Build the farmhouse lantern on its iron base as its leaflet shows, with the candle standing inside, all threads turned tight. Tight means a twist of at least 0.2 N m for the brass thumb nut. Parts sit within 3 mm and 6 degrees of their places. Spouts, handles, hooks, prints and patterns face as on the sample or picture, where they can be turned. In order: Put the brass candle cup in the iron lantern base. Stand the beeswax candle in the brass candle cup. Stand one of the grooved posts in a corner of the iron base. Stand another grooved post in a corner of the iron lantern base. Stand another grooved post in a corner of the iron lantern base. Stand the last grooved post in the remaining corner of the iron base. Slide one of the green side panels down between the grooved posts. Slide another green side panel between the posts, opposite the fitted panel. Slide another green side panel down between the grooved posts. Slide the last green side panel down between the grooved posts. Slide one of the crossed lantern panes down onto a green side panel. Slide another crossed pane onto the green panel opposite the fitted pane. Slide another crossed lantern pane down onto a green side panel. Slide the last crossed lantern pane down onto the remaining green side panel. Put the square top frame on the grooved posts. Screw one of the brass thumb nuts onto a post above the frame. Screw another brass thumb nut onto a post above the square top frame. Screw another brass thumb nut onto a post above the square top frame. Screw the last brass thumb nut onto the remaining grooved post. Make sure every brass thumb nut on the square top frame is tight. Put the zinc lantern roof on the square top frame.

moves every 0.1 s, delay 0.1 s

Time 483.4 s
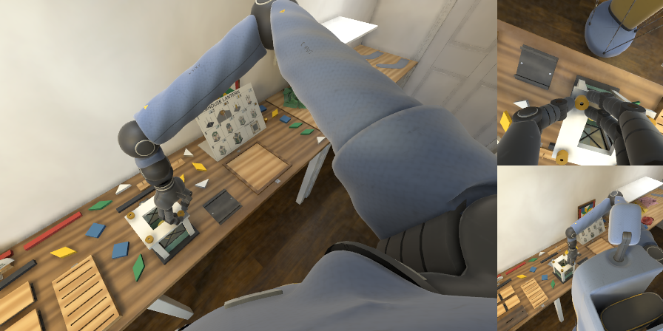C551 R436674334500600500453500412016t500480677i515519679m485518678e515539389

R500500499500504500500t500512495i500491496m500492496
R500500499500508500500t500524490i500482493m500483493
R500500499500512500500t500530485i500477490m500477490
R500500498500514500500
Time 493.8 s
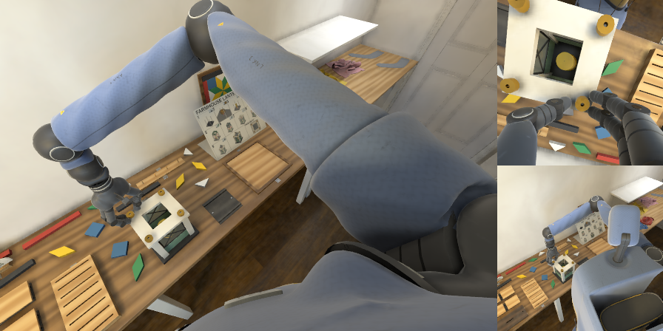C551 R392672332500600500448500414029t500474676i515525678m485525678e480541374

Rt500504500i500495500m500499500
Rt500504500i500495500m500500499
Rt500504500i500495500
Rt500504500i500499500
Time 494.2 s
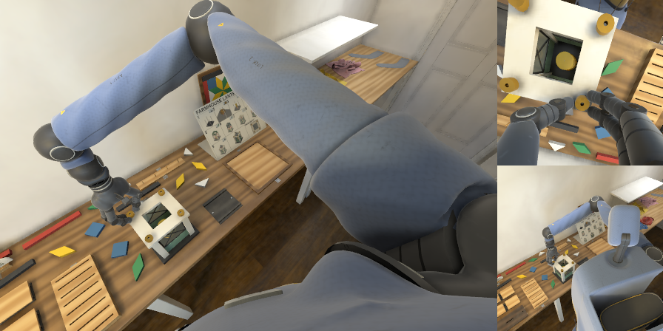C551 R391672332500600500448500414021t500479676i515520678m485524678e480542374

Rt500504500
R501501499501504500500t500504499i500495499m500497500
R501501498501508500500t500514494i500486495m500488496
R500501498500512500500t500524488i500478491m500480493
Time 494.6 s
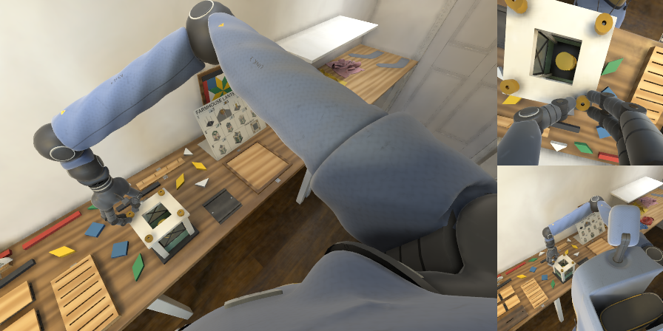C551 R391672332500600500445500416017t500482676i515520678m485522678e480542374

R500500498500515500500t500527486i500477490m500481492e501506501
R500500498500516500500t500527486i500477490m500481492
R499499498501515500500i500478491m500480492
R499499499501511500500
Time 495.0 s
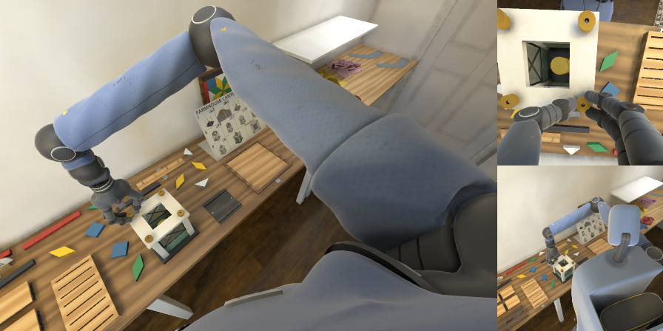C551 R392673332500600500429500430012t500484675i515516677m485520677e481544375

R499499499500507500500i500480492
R498499500500505500500
R498499500500504500500
R498499500500504500500i500483493m500479492
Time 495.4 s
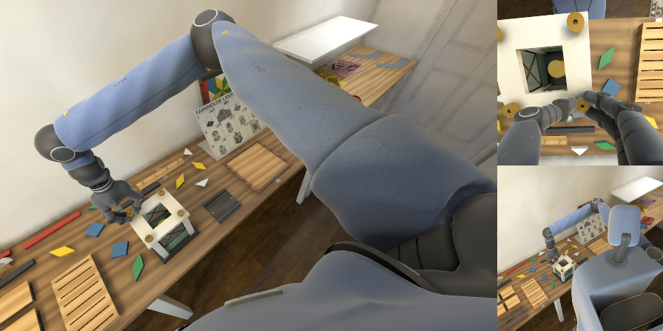C551 R392673332500600500422500437011t500484675i515513676m485520677e481546375

R498499501500505500500
R498499501501507500500
R498499501501509500500
R498499501500508500500
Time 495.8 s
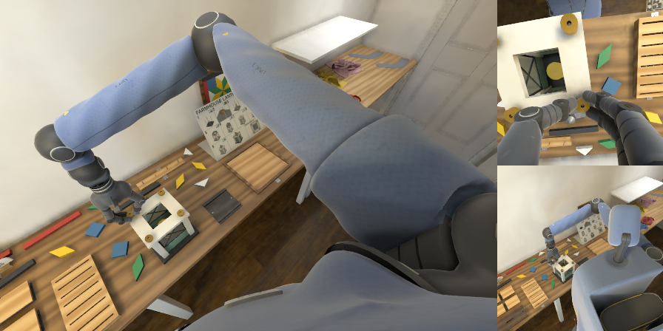C551 R392673332500600500417500444010t500484675i515512676m485521677e481547376

R498499501500506500500
R498499501501504500500
R498499501501504500500i500486493m500477491e497495498
R498499501500505500500e497492498
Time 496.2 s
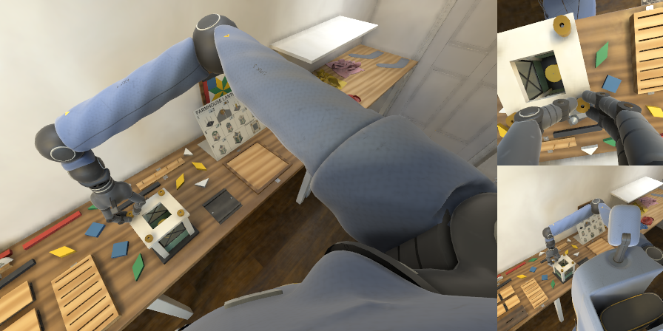C551 R392673331500600500414500450010t500484675i515512676m485521677e482548376

R498499502500505500500e497494497
R498499502501504500500e496495497
R498499501501504500500i500483492m500479492e496496497
R498499501500505499500e498495499
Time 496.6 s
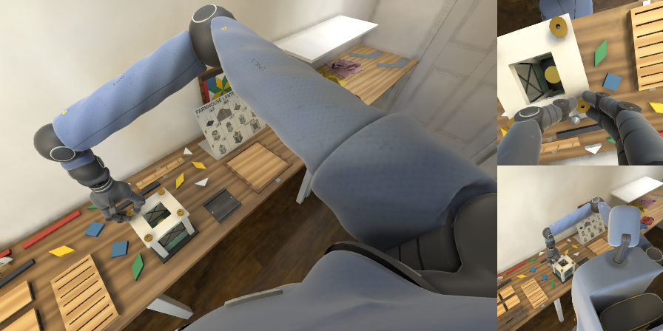C551 R392672332500600500411500454010t500484675i515512676m485521677e481544375

R498499501500505500500
R499499500500504500500
R499499500500505500500
R499499499500507499500
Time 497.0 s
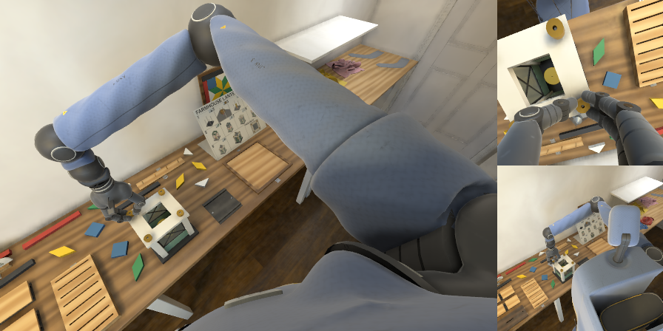C551 R392672332500600500409500459009t500484675i515511676m485521677e481543375

R499499499500510499500
R499499499500511500500
R499499499500511500500i500486493
R499499499500509499500
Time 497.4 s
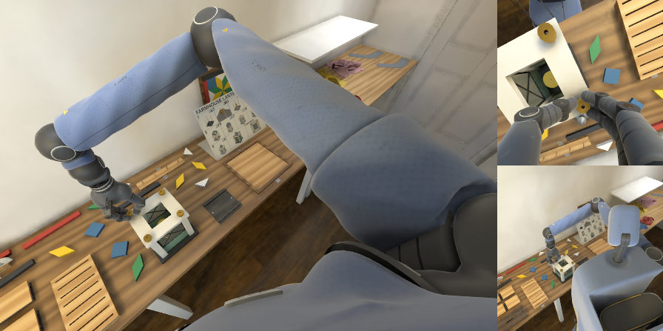C551 R392672332500600500404500472009t500484675i515510676m485522677e482545375

R499499499500506499500
R499499498500504500500
R499499498500504500500e499501499
R499499499500505499500e498500499
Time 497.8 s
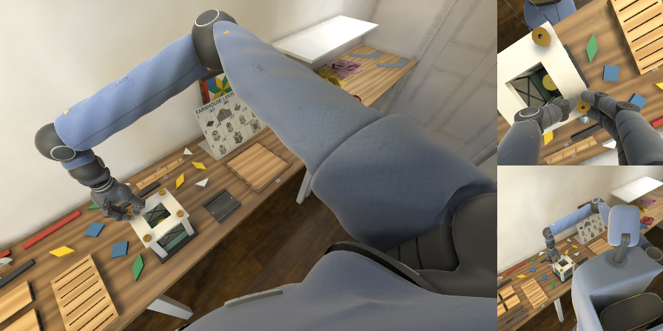C551 R392672332500600500402500479009t500485675i515510676m485522677e482546375

R499499499500504499500m500476491
Rt500526486i500490495m500474490
Rt500526486i500501501m500473489
R499500498500501500500i500503503m500472489
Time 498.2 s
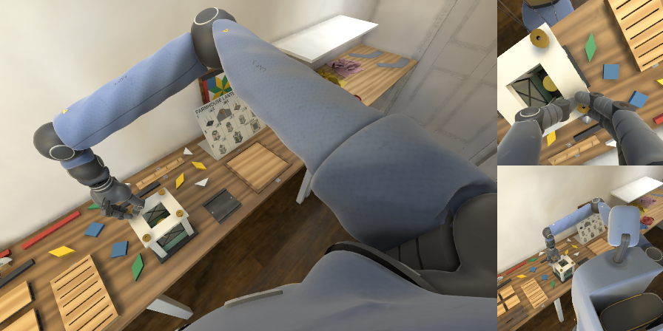C551 R392672332500600500401500483003t500486675i515500670m485523677e482545375

hold
hold
R499499499500500500500
Ri500504503m500471488
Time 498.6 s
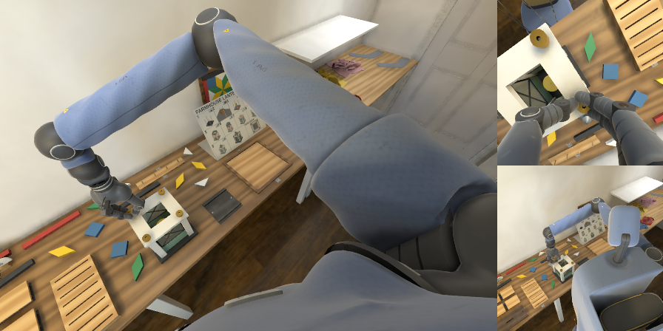C551 R392672332500600500401500484003t500486675i515500671m485523678e482545375

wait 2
Rt500523489m500474490
R499499498t500510496i500501501m500489497
R499499497501500499500t500499500i500501500m500501500
Rt500498500i500502500m500502500
Rt500497499i500504500m500502499
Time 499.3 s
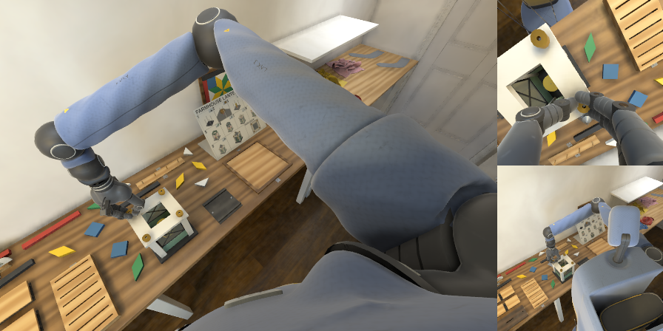C551 R392672332499600500401499484004t500485675i515500671m485524678e482545375

R499500498t500497499i500505501m500503500
Rt500493500i500518504m500506500
Rt500493501i500525506
Rt500494501i500528507m500505500
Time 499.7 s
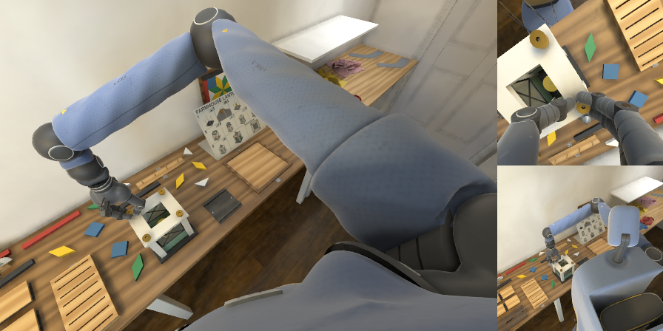C551 R392672332500600500401500484014t500480675i515504671m485528678e482545375

Rt500497501i500522505m500501500
Rt500498501i500504502
Ri500496500m500499501
Ri500498500m500500501
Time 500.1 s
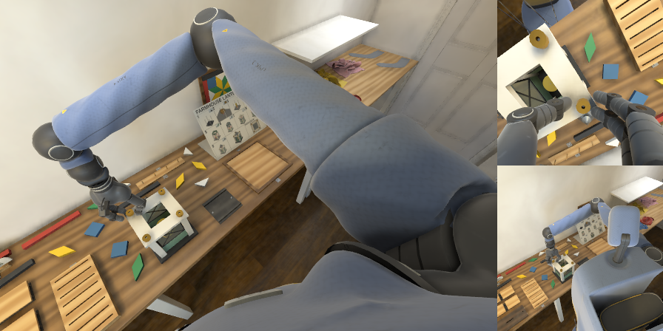C551 R392672332500600500401500484035t500474676i515532678m485531677e482545375

Ri500496500m500496501
Rm500495500
Rt500503499i500498499m500497499
Rt500512496i500492497m500491497
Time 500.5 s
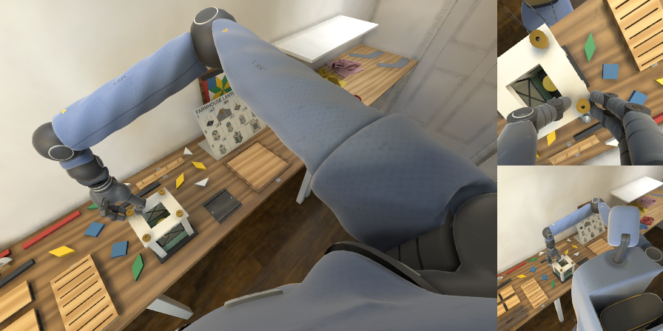C551 R392672332500600500401500484031t500474676i515526678m485528678e482545375

Rt500499500i500499500m500497500
Ri500501501m500499501
hold
Rm500500501
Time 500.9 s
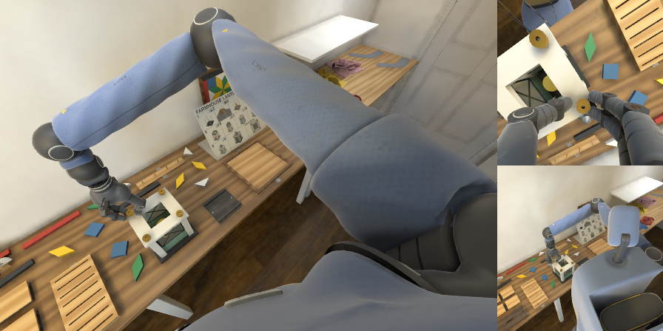C551 R392672332500600500401500484027t500475676i515524678m485525678e482545375

R499498501500496500500
R498497504500489500500
R498497504500475499500
R499498501500460499500e495484496
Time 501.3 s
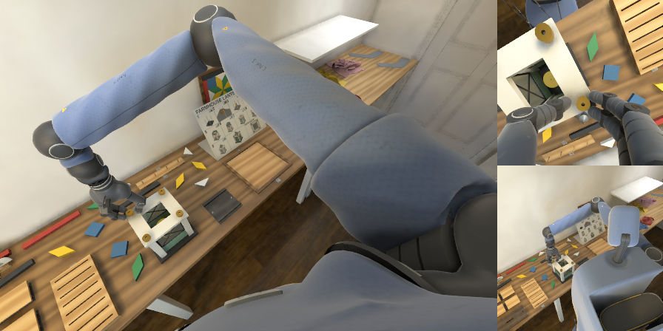C551 R391671333500600500404500471029t500474676i515524678m485525678e482544375

R498499500500452500500
R499500499500451500500e492480493
R499499499499457500500
R499499499499466500500
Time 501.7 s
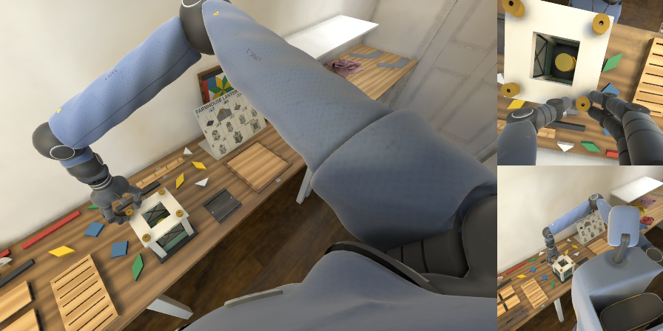C551 R391671333500600500446500416029t500474676i515524678m485525678e479536372

R499500500500479500500
hold
R500499499500498500500
hold
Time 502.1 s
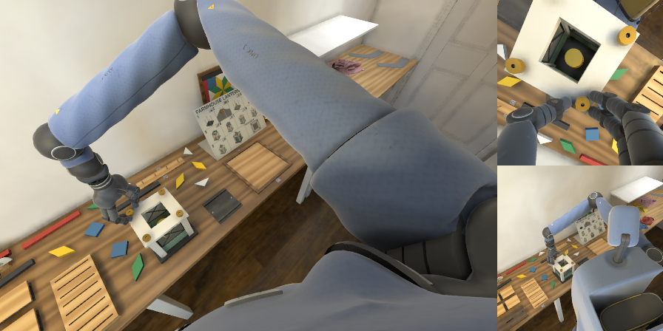C551 R391672334500600500469500405029t500474676i515524678m485525679e477532371

hold
Rm500499499
R499500499t500504500i500496500
R498501499
R498501498t500504500i500495500
Rt500504500i500496500
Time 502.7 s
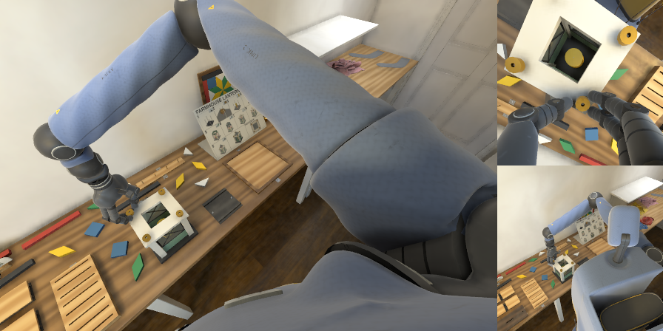C551 R391672334500600500470500405024t500476676i515522678m485524678e477532371

Ri500496500
Rt500504500i500501500
Rt500504500i500501500
Rt500504500
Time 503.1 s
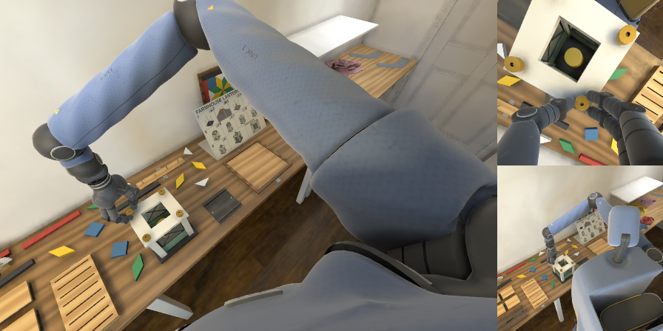C551 R390672334500600500470500405020t500480676i515520678m485524678e477532371

Rt500499500i500499500
Rt500508496i500492497m500493498
Rt500517492i500484494m500486495
R499499498t500524489i500480493m500482494
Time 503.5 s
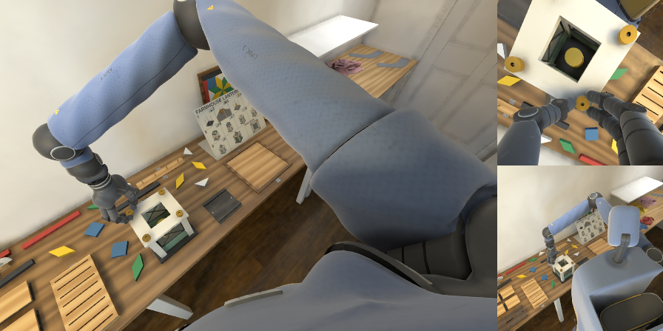C551 R390672334500600500470500405015t500482675i515519677m485520677e477532371

Rm500487495
R499498498i500481493
Rm500488496
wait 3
R500498498501503500500
R500498498501506500500
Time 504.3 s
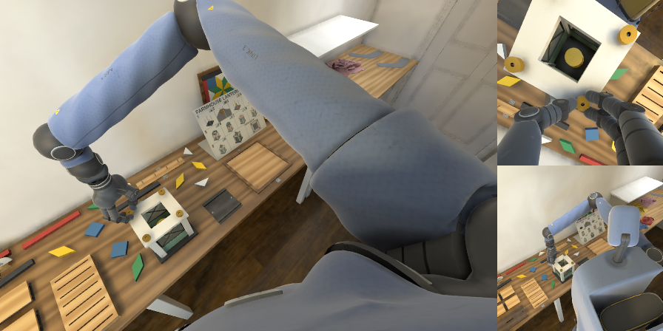C551 R390672334500600500470500405012t500484675i515518677m485517676e477533371

R500498498500507500500
R500498498500507500500e501502501
R500498498500508500500
R499498498501508500500
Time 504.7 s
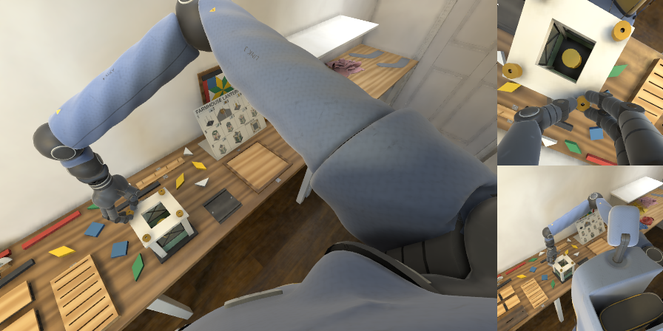C551 R391672334500600500460500408011t500484675i515517677m485518676e478533371

R499498498501508500500m500487495
R499498498500508500500
R499498498500508500500
R499498498500508500500
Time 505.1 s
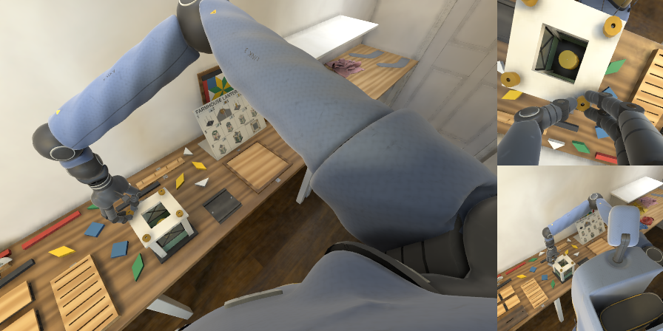C551 R391672334500600500450500414011t500484675i515517677m485518676e478535372

R499498498500506500500
R499498498500504500500
R499498498500503500500
R499498498500503500500
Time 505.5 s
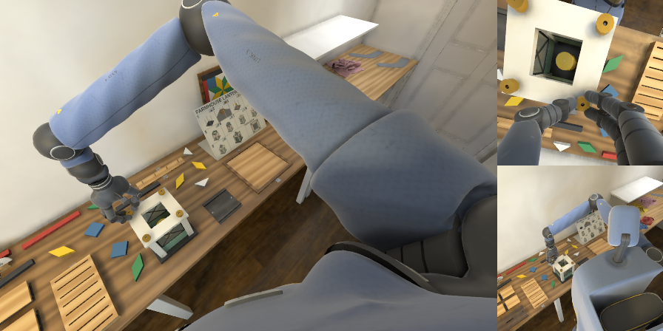C551 R391672333500600500443500418011t500484675i515516677m485518676e479536372

R499498498501504500500
hold
R499498498500503500500
R499498498500504500500
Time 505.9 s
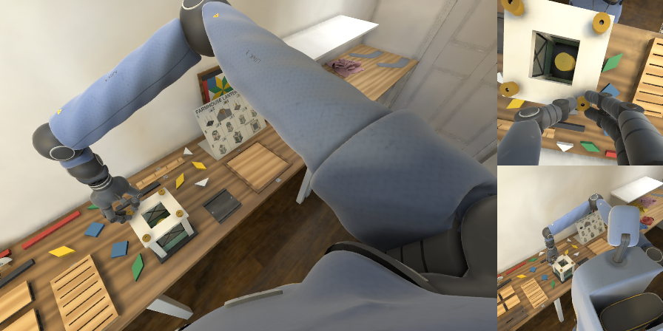C551 R391672333500600500440501420011t500484675i515516677m485518676e479537372

R499498499500503500500i500484493m500486494
R499498499500503500500
R499498498500503500500
R499498498500503500500
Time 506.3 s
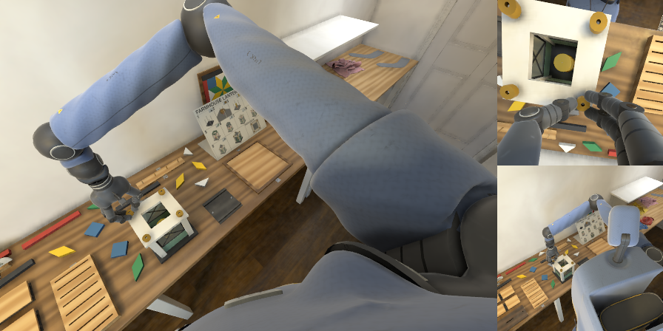C551 R391672334500600500436500423011t500484675i515516677m485518676e479537373

R499498498500503500500
R499498498500504500500
R499498498501504500500
R499498499501503500500
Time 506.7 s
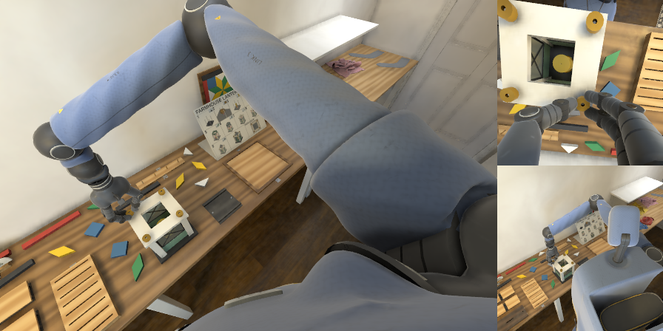C551 R391672333500600500434500425011t500484675i515516677m485518676e479538373

R499498499500503500500
R499498499500503500500e500500500
R499498499500503500500e500499500
R499498498500504500500
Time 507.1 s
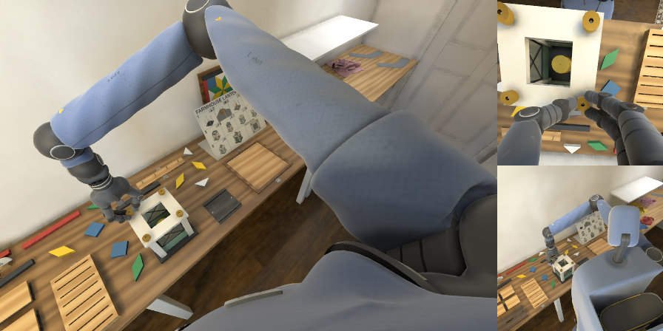C551 R391672333500600500431500428011t500484675i515516677m485518676e479538373

R499498498500504500500
R499498499501503500500
R499498499501503500500
R499498499500504500500
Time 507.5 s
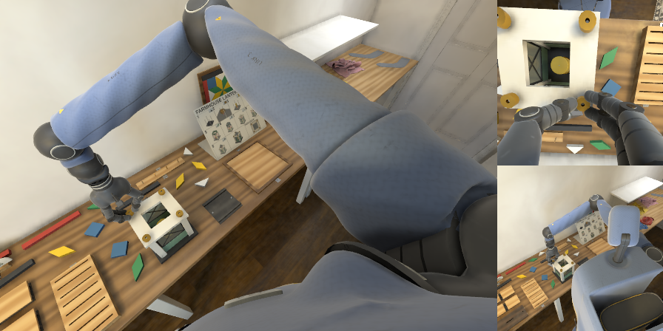C551 R391672333500600500428500431011t500484675i515516677m485519676e479538373

R499498499500506500500
R499498499500507500500
R499498499500505500500
Rt500521490m500484493
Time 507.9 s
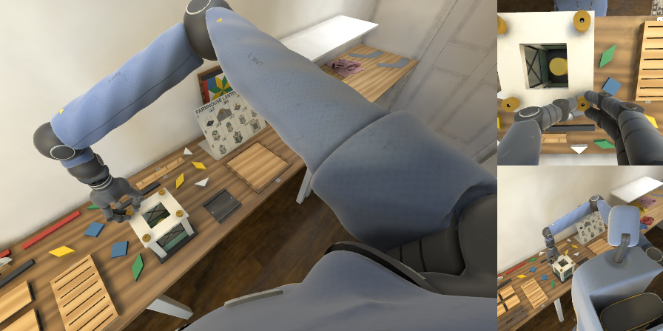C551 R391672333500600500423500436011t500484675i515516677m485519676e480539374

R499499499500499500500
hold
hold
hold
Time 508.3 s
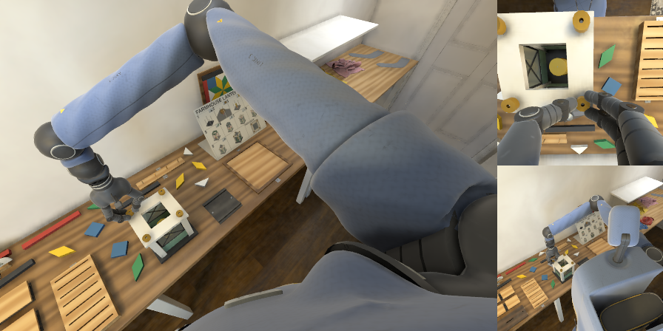C551 R391672333500600500423500436011t500484675i515516677m485518676e480539374

hold
R500499499500505500500t500523489i500482493m500483493
R500499498501509500500t500525487i500481492m500482492
R500499498501511500500m500481492
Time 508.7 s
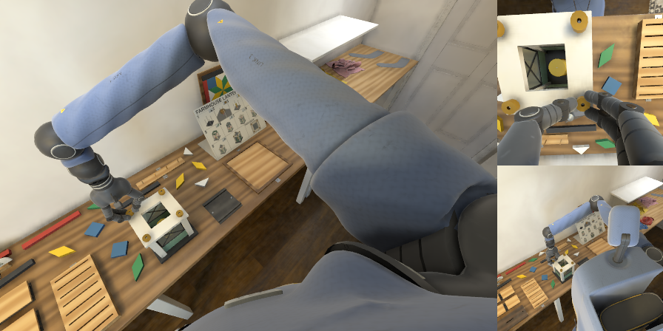C551 R391672333500600499422500438011t500484675i515516677m485519676e480540374

R500499498500511500500
R500499499500511500500
R500499499500510500500
R500499499500508500500
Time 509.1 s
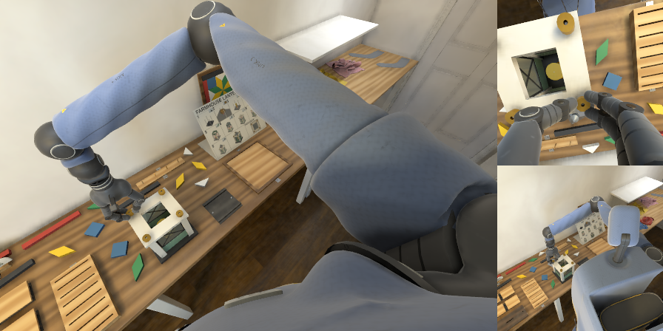C551 R391672333500600500412500452011t500484675i515516677m485519676e481542374

R500499499500506500500
R500499499500498500500
hold
hold
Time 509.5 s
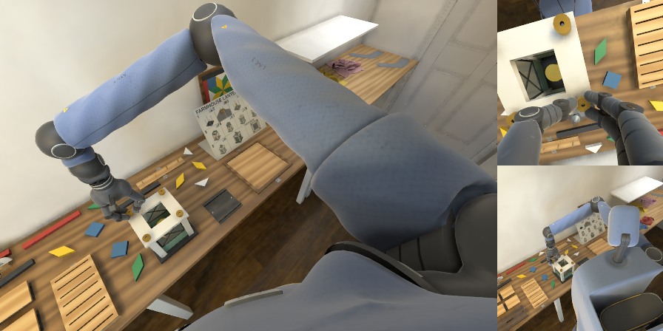C551 R391672333500600499412500453011t500484675i515516677m485519676e482543375

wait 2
Rt500515493i500488495m500488495
Rt500503499i500498499m500498499
Rt500499500i500501500m500501500
Rt500498500i500502500m500502500
Rt500497500i500503500m500503500
Rt500497500i500503500m500503500
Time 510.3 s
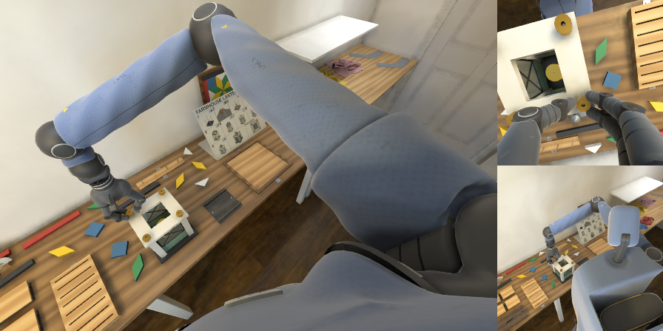C551 R391672333500600499411500453016t500482675i515519677m485522676e482543375

Rt500497500i500503500
hold
Ri500502500m500498500
R499499498t500499500m500497500
R499495498
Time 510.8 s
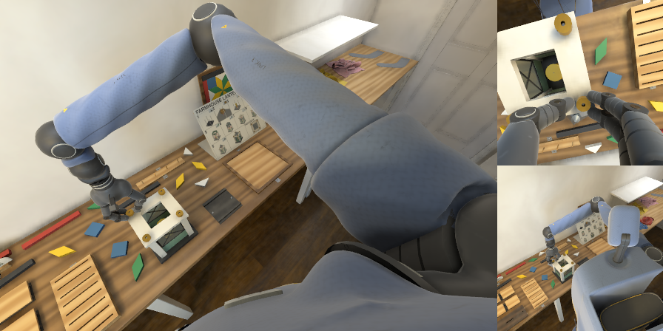C551 R391672333500600499411500454021t500479675i515522677m485523677e482543375

R500486498
R505479493500495500500i500499500
R516479480500483500500t500498500i500501500m500501500
R527484470501473500500t500497501i500502501m500502501e505479500
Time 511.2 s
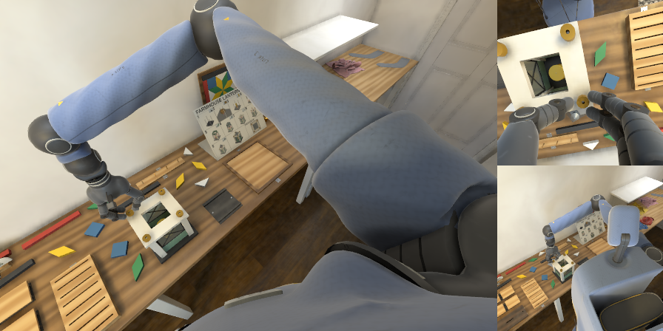C551 R392667332500600499413499451021t500478675i515522677m485522677e483539375

R532490465501467499500t500497501m500503501e503480499
R532496464500466499500t500497501i500502501e502486499
R530499467499469499500
R525503473499474499500
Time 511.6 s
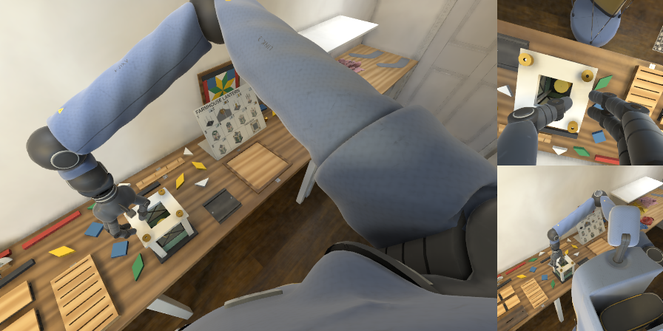C551 R407663317500600501449500414027t500475676i515524678m485524677e484531375

R515509483500484499500
R507510491500492499500
R502506496
R500501498
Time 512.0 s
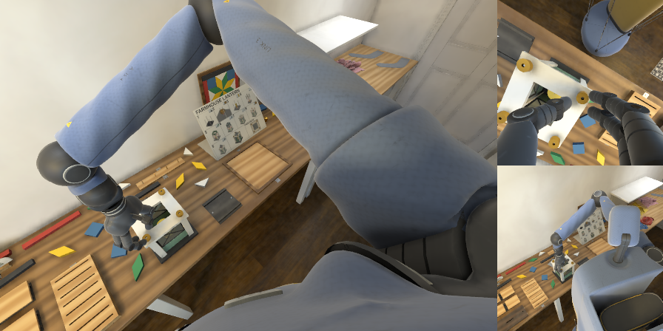C551 R413666311500600501469501405028t500474676i515524678m485524677e484531375

hold
Rm500501501
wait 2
R499505498
R499510498500499500500
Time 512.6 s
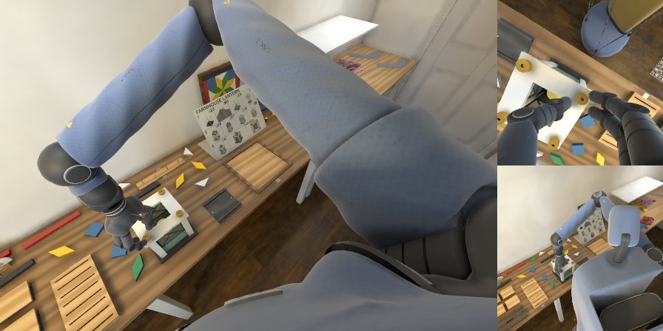C551 R413666311500600500469500405028t500474676i515524678m485525678e484532375

R499512498
R500510498
R500505498
hold
